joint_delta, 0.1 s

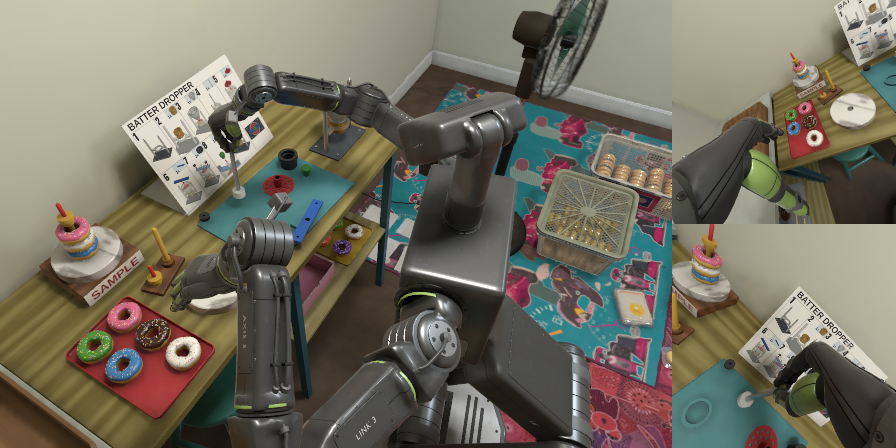R joints 86 38 -60 87 56 -91 43, 613 -220 1009, 2 0 -100, 100 -7 2, 2, tips 15 35 124, 21 49 125, 4 54 125, -12 48 122, -28 50 110. L joints 125 66 -75 124 96 -101 58, 374 256 1114, 0 0 -100, -100 0 0, 96, tips 15 12 123, 21 -106 124, 4 -106 125, -13 -107 122, -28 -104 102. Torso joints 318. Base. Camera 51 626 1791, 22 -64 -74, -95 -30 -1

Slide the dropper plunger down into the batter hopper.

R536552509514542474477498t501512496i499494497m501495498r500500499l500499500 L499501499502499501500500 T501
